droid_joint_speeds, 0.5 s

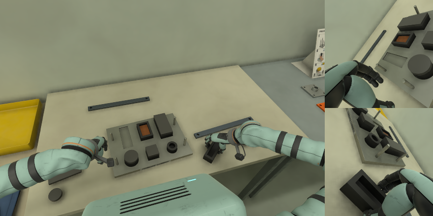R joints 50 104 -51 121 111 -39 2, 459 -330 881, 0 0 -100, 78 62 0, 37, tips 13 13 105, 18 63 105, 3 63 106. L joints 90 64 -58 127 96 -100 101, 488 111 977, -1 0 -100, -97 23 1, 39, tips 13 -14 105, 18 -65 105, 4 -67 105. Torso joints 172. Base. Camera 105 17 1583, 66 -21 -72, -27 -96 3

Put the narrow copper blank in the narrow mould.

[0.03, 0.03, 0.04, -0.01, 0.14, -0.07, -0.08, 0.75, 0.002, 0.032, -0.007, -0.002, -0.025, -0.004, 0.000, -0.016, -0.003, -0.55, 0.50, 0.41, -0.57, 0.16, 0.74, -1.67, 0.69, 0.000, -0.009, 0.000, 0.000, 0.008, 0.000, 0.000, 0.003, 0.000, 0.000, 0.000, 0.000, 0.000]
